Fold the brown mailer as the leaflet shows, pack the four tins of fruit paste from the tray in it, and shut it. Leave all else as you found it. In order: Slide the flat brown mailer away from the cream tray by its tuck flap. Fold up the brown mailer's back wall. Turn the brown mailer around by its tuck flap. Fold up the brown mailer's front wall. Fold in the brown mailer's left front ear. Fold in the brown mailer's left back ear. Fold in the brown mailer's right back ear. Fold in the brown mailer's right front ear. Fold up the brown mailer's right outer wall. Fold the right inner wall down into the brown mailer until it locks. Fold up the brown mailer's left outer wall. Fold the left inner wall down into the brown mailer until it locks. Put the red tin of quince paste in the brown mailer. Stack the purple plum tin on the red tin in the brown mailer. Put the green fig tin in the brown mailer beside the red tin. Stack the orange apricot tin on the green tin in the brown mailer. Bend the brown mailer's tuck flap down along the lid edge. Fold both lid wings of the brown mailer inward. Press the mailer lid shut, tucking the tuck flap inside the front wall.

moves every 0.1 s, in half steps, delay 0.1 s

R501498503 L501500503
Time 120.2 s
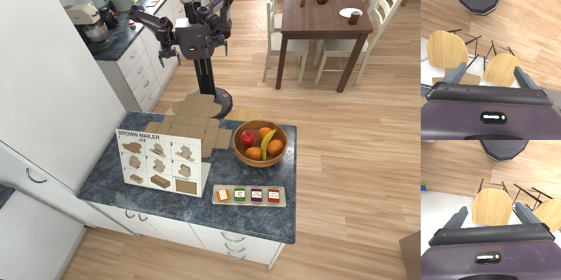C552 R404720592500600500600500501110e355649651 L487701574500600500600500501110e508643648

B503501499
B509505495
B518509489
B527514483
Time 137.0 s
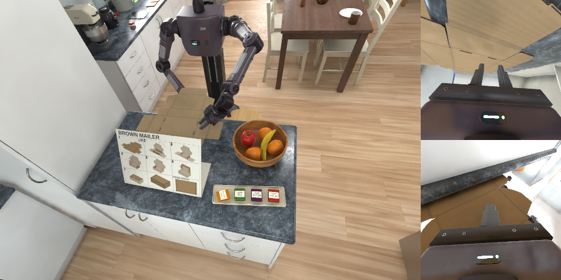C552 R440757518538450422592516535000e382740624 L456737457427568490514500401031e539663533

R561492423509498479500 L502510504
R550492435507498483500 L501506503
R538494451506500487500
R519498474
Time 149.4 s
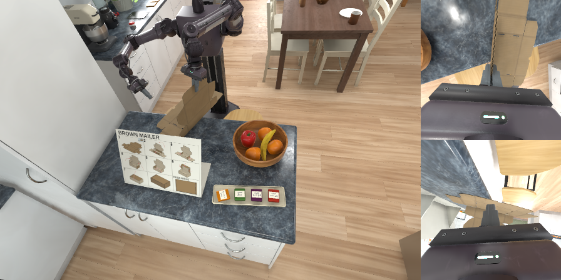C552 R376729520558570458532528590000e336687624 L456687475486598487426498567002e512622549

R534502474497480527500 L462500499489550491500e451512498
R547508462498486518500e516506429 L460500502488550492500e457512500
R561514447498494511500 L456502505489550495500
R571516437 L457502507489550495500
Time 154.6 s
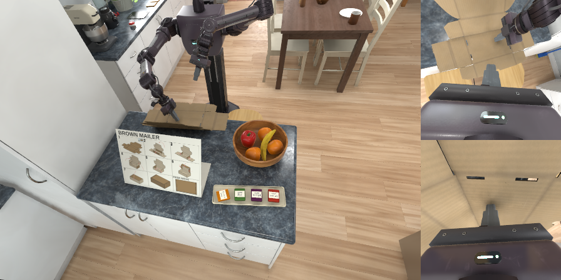C552 R419746481531592478517518597000e377685564 L454701515460579454413483547000e554631552

R496532499518506517500 L499570538501460520500e459502475
R496532499517504514500 L488574533494474516500e436502467
R496530499511502509500 L473582526483492508500e409512456
L463588519471506500500e379524451
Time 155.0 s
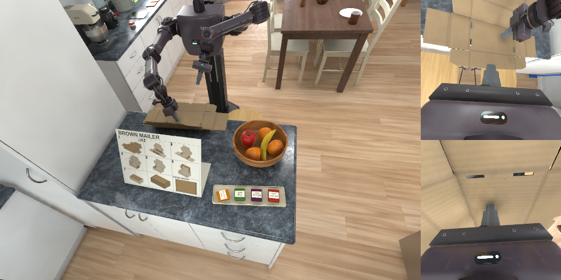C552 R419746481520597489518508598000e390678558 L453716523462573443408471524000e540632544

R496528499500502500500 L456590519467512495500e358538454
L455590518467512495500e347558463
L453590512466514497500
L453586505466514497500
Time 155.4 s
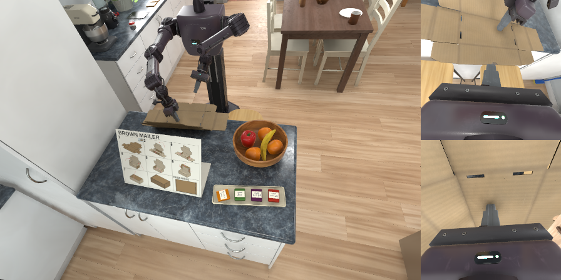C552 R419746481519598489518507598000e390678558 L444736527459559430409481538000e509645536

L452578490466514497500
L451564472466514497500
L457532452471512497500e428502529
L467496445478510497500e454462530
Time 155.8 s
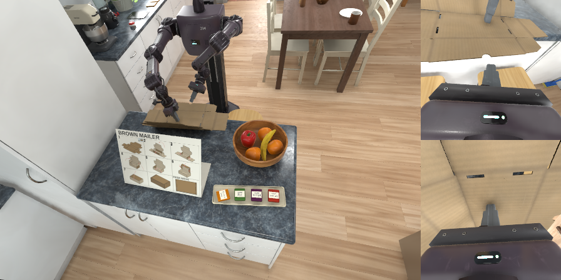C552 R419746481519598489518507598000e390678558 L434752523452541422414495550000e488657538

L481462456487506498500e492448516
L494446477e520446506
L496438478e534442503
L493438471e530434513
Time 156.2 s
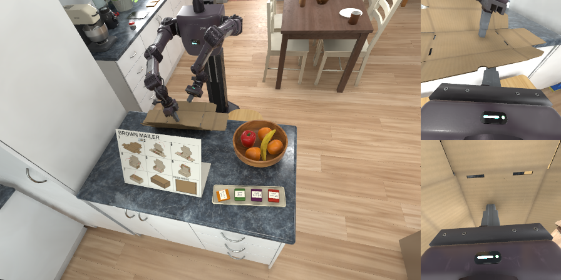C552 R419746481519598489519508598000e390678558 L430744515450535421416500554000e490646540

L490444457e512430525
L488458449e508444524
L487476441e512470511
L487492436e517492497
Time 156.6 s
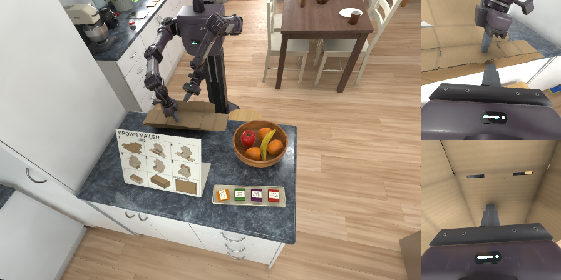C552 R419746480519598488519508598000e390678559 L428734506450536421416500554000e493635544

L490504443e514508490
L492514454e512518486
L497514472e512518486
L500508486e511514488
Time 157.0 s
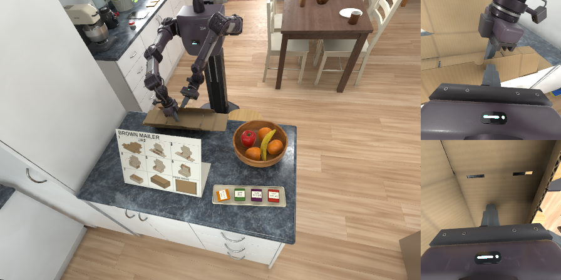C552 R419746480519598488519508598000e390678559 L426735496449535421416500554000e496637542

Le507508493
hold
hold
hold
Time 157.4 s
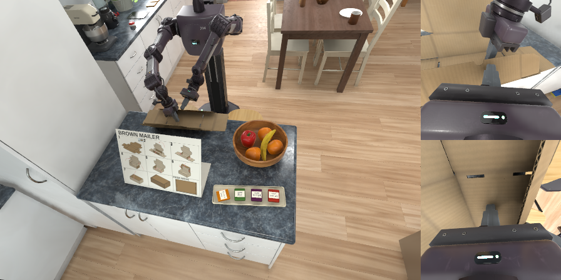C552 R419746480519597488519508598000e390678559 L426735495449535421416500554000e497638541

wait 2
L502502497
L502500504e516510491
L508494524e535514483
L513490549
L521504567503498499500
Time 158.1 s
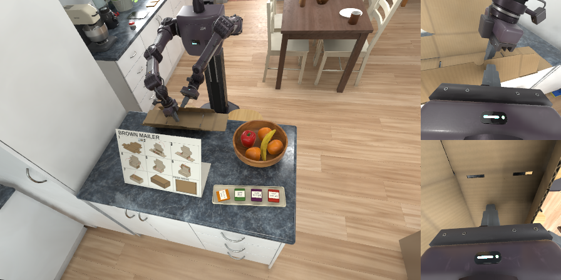C552 R419746480519598488519508598000e390678559 L427733501450535421416500554000e504640539

L532518571510498499500
L557522552524494499500
L579518529538490501500
L597516514548486503500e634490505
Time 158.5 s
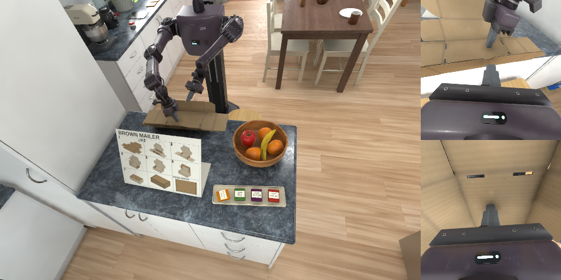C552 R419746480519598488519508598000e390678559 L439737512453547425413491549000e518642536

L603514508553484504500e675516515
L603512501553484504500e687542533
L599510491553486504500e674558553
L591506481549488502500e639556561
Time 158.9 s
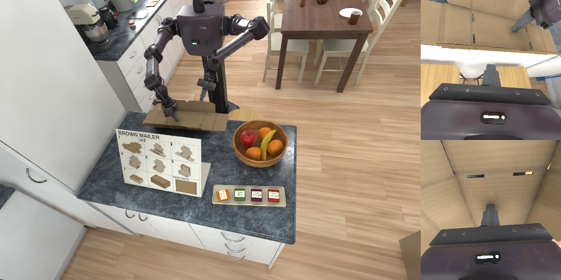C552 R419746480519598488519508598000e390678559 L461739512458572444409472531000e556650543

L582504478542488502500e595536556
L552502484529492500500
L522502493514496500500
hold
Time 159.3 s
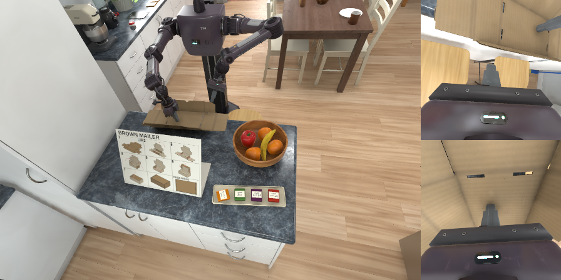C552 R419746480518598488519508598000e390678559 L474739509460582459408465519000e569654552

hold
L498500499
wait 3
L496500499
L493500500
hold
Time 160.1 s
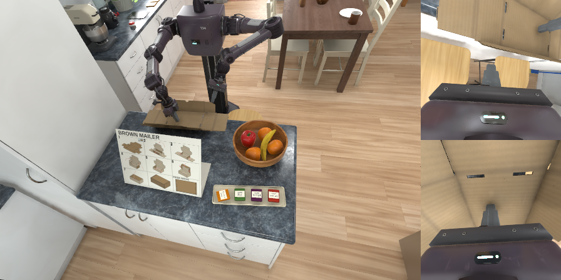C552 R419746480518598488519508598000e390678559 L473739509460582459408465518000e569654552

hold
L498502496
L499506483
L500508467e501516496
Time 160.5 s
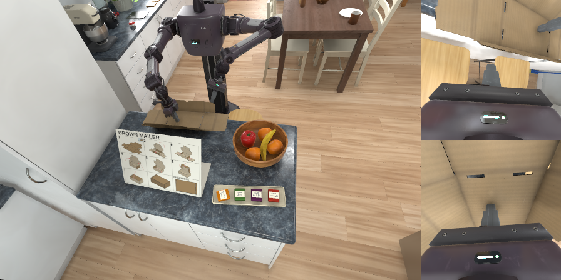C552 R419746480518598488519508598000e390678559 L473740509460582459408465518000e568655551

L503504449e497518493
L503496437500502500500e489508491
L492482437501502498500e479494484
L478474442e465484477
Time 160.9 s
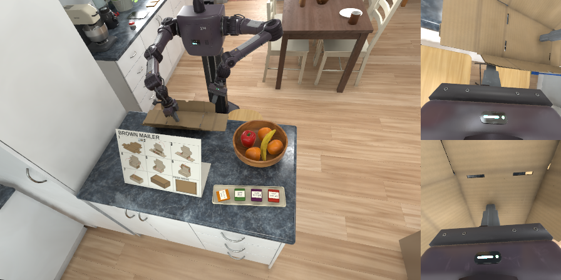C552 R419746480518598488519508598000e390678559 L474740497460582459408465519000e566656549

L459472454501500496500e447478467
L444476465503500492500
L433484482503502492500
L431492500504502491500
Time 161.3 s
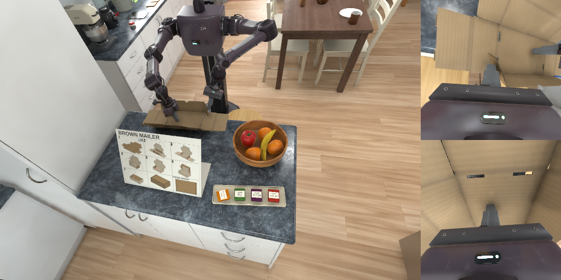C552 R419746480518598488519508598000e390678559 L465734488463585461407468519000e553652541

L435502519503502492500
L442510533502502494500
L460514538
L476516532
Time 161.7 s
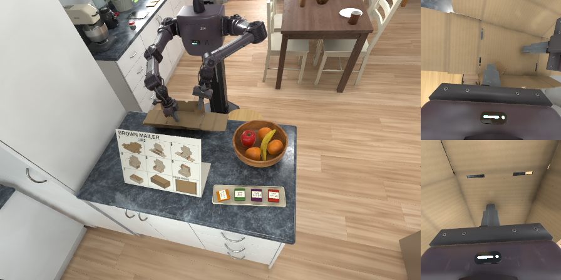C552 R419746480519598488519508598000e390678559 L452735493467587464406473520000e541650537

L490512519
L497504505
L504496486
L512490467
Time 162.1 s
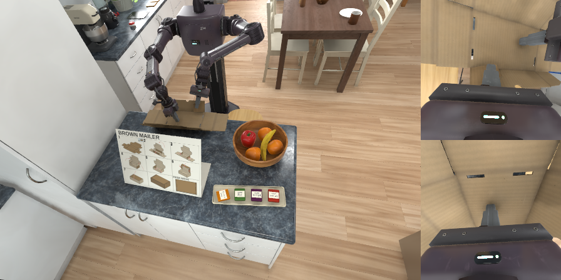C552 R419746480519598488519508598000e390678559 L450736496468587464406473520000e541651536

L519488443502500504500e514498504
L528490422503500509500e518504505
L534498412504500515500
L542508415507502519500
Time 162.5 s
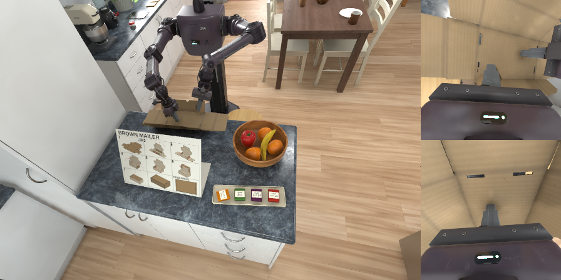C552 R419746480519598488519508598000e390678559 L455734482463586465407468519000e545652537

L561510433507502522500
L579506449507502522500
L583504454507502522500
L573506448507500522500
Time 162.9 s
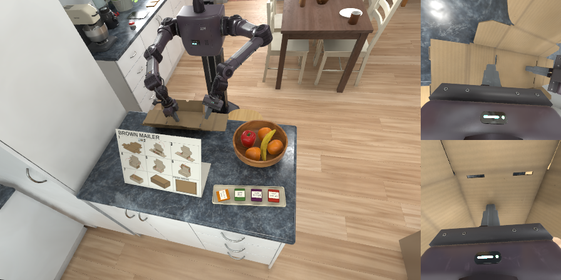C552 R419746480519598488519508598000e390678559 L470736468449581470414453518000e557659542

L544514433509500523500
L513518420507502522500
L479520416506502521500
L458520426507500519500
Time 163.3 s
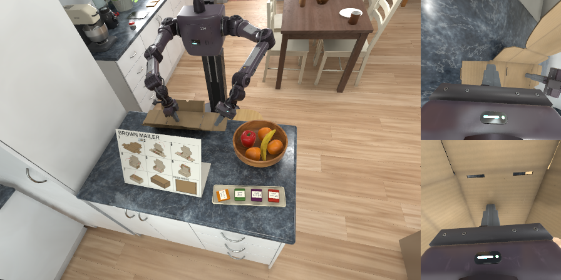C552 R419746480518598488519508598000e390678559 L478739453436573475423438516000e550667537

L444514461504500512500
L443508496501500506500
L462494525
L481480547499500497500
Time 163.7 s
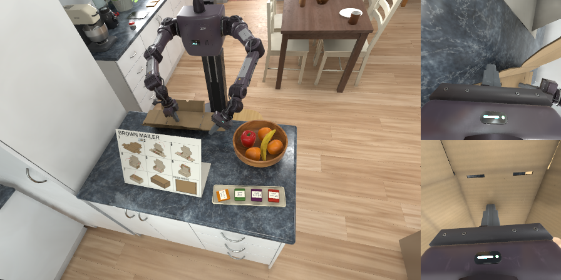C552 R419746480518598489519508598000e390678559 L469741446431568477428432514000e543671534

L476472561496500485500e534458513
L476468558492498473500e515440510
L465472553488498461500e483436501
L456480545485496454500
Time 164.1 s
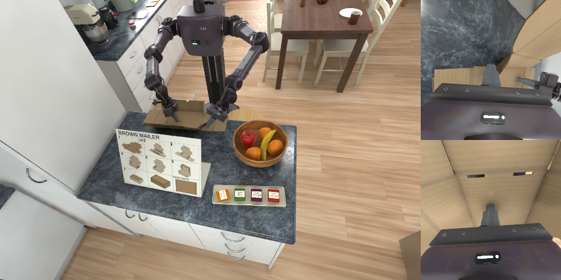C552 R419746480518598488519508598000e390678559 L463734459444578472417447517000e547660537

L444488535488498453500
L435496522490500457500
L433510503493500471500
L437520490497500486500
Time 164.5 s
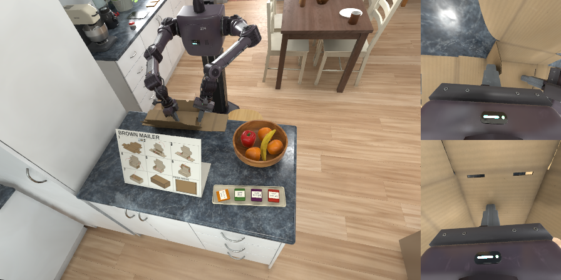C552 R419746480518598488519508598000e390678559 L451733464468588466406473520000e527652533

L450524481499500494500
L464524478
L481516485500500500500
L496506495
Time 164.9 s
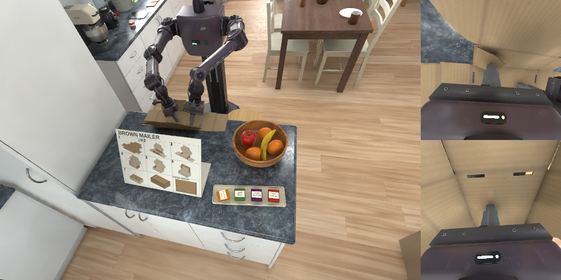C552 R419746480519598488519508598000e390678559 L442738460471589465405477520000e516655532

L507494507
L518486517500498500500
L528476533504494505500
L536468548509486508500
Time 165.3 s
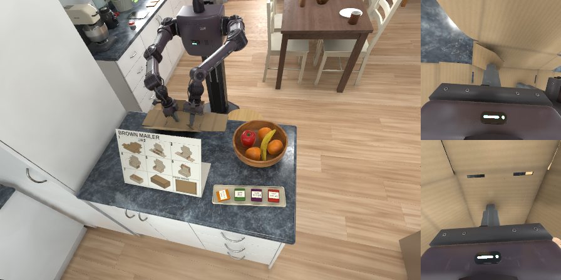C552 R419746480519598488519508598000e390678559 L445735464471589465405476518000e522653533

L536470555516474515500
L528476555522464524500
L521472548526458529500e566504513
L511464541526458529500
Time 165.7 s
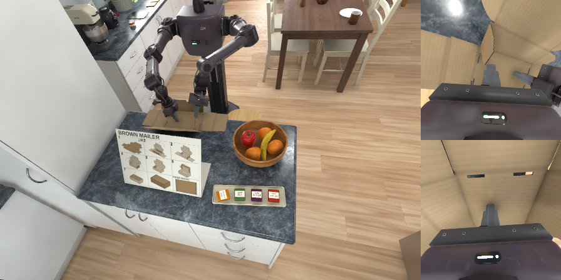C552 R419746480519598488519508598000e390678559 L451729475465589469408462494000e539652535

L501460542527458528500
L497468544527458528540
L495482552527458528540
L493496560527458528540
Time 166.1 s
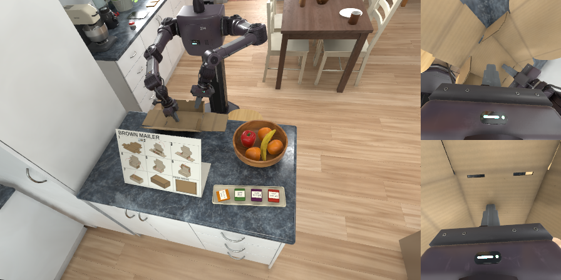C552 R419746480518598488519508598000e390678559 L452721484455585473426448457000e549655538

L494506563526458529540
L494512563526458529538
L497518563527458528500e540528519
L496522560526460527500
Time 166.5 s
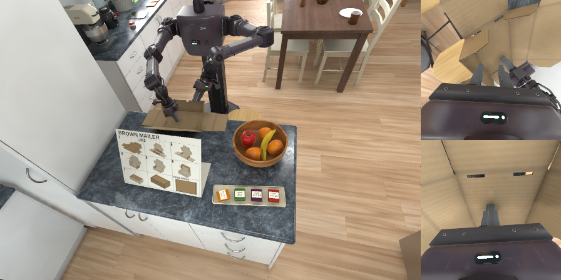C552 R419746480518598488519508598000e390678559 L451723498445579473457446428048e559662543

L496520545519468522500
L497512529513478516500
L497506515507488507500
hold
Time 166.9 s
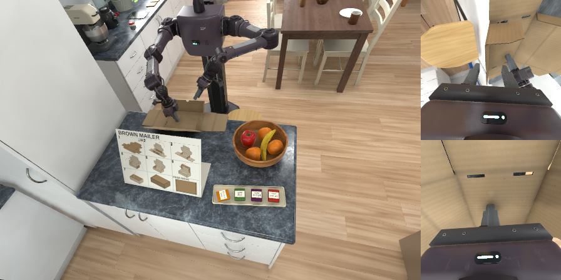C552 R419746480518598488519508598000e390678559 L450726507440574470482451414050e564666545

hold
hold
hold
hold
L491514496497502501500
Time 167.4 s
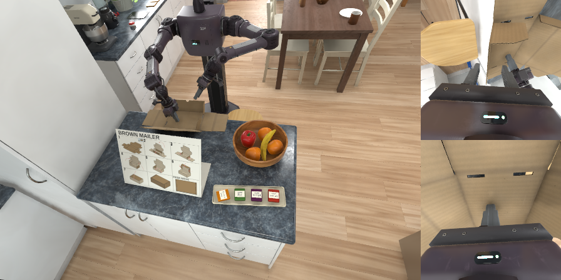C552 R419746480518598488519508598000e390678559 L450726508440574470483452414050e564666545

L478528493494502501500
L468542491493500503500
L461548486492500502460
L461548483494500501460
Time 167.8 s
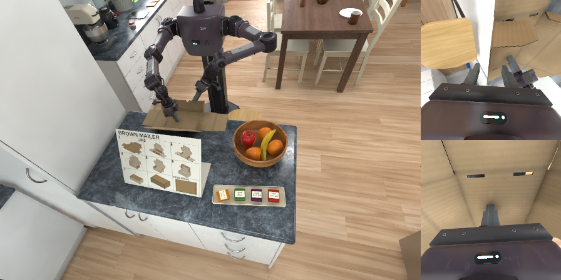C552 R419746480518598488519508598000e390678559 L443736505439572467483447417050e559671542

L465542484497500501460
L473532487
L482522491e478506490
L490510493500500500461
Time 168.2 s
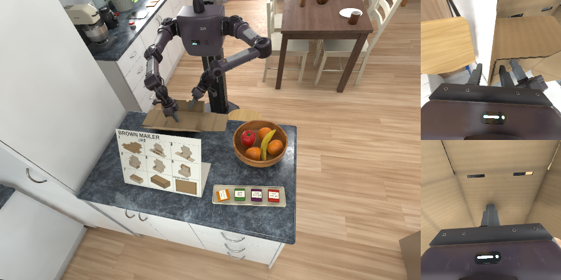C552 R419746480518598488519508598000e390678559 L438742502439572466483446417024e553674539

R498526506 L497504498
R497514505e501500498
R493496507e492486502 L500500500503502499500
R480476513496494499500e459484511 L502498497511504498500
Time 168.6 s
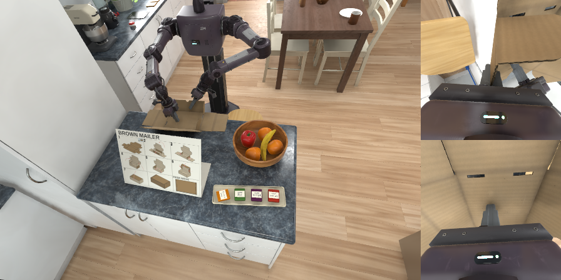C552 R418746480518598489519507598000e389676559 L438742502439572468482447417003e552674538

R465458520487484501500e426478525 L502498497518504495500
R450458532479474503500e402486543 L502498501522506493500
R439470538473466504500e393492561 L503498502524508492500
R430480540469460503500 L503498499524508492500
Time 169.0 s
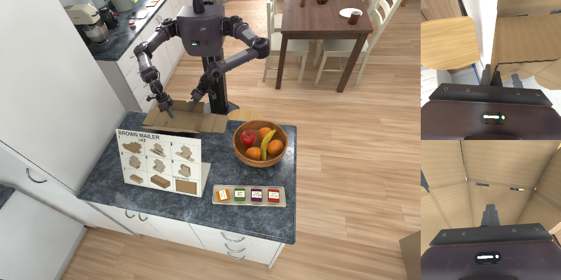C552 R408738485519596478501522598000e367673568 L439742501441578482476462411003e550672537

R427482538466456504500 L504498498526508493500
R421488522465456506500 L504498498521506494500
R417500502465456506500 L503498499512504496500
R417508488465454506500 L502498501506502499500
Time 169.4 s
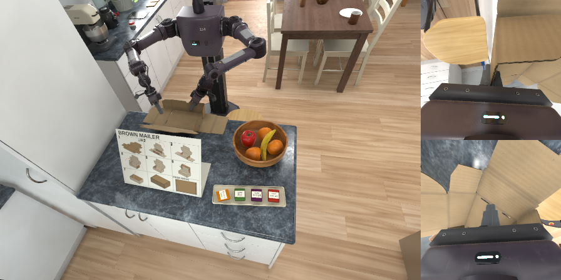C552 R390736489526588461469546583000e349676586 L439742500444583497471476407003e545671535

R416512482465454506500
R424512474463456505500
R441512463463456505500
R464514445465456506500
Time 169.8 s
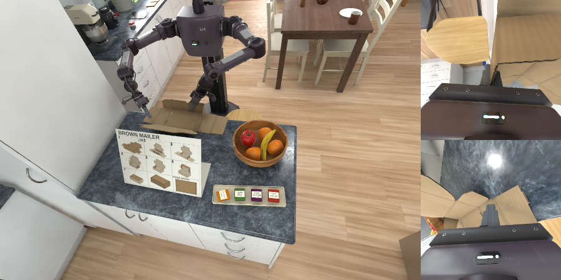C552 R374739483539577450443563553000e345678593 L439742500444583498471477407003e545670535

R490516428465456506500
R516514436472466506500
R539508456482480505500
R545498489491492503500
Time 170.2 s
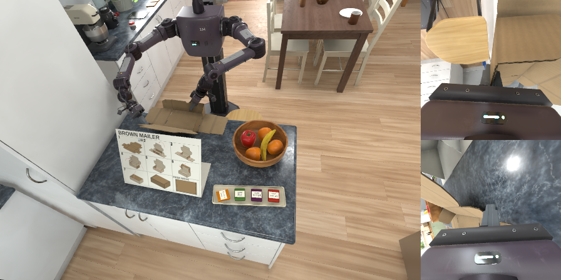C552 R377742469550568446431568523000e353680582 L439742500444583498471477407003e545670535

R541488522
R541474539502500508500
R545466544506502521500
R554466534508502534500e498460496
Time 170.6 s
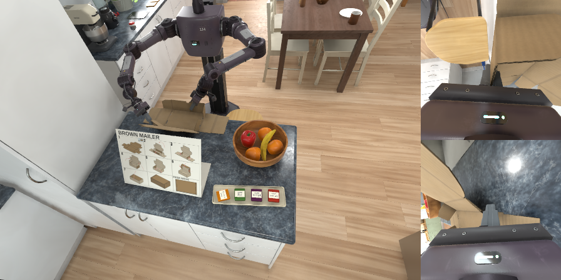C552 R383737475544572447426563523000e348679588 L439742500444583497472477407003e545670535

R562470522512502544500
R567478508514502548500 L502500501
R568490495512502547500
R564500480510502535500
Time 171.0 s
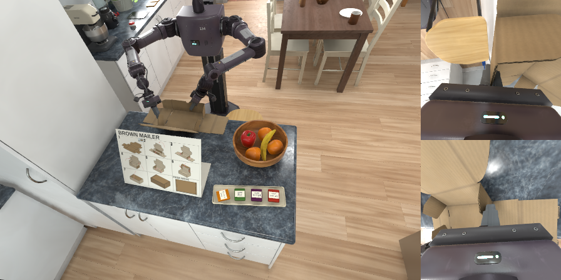C552 R397733477517586453410533528000e355669578 L439742500444583497471477407003e545670535

R555512467507502522500
R540520464504500512500
R527524467
R511508491
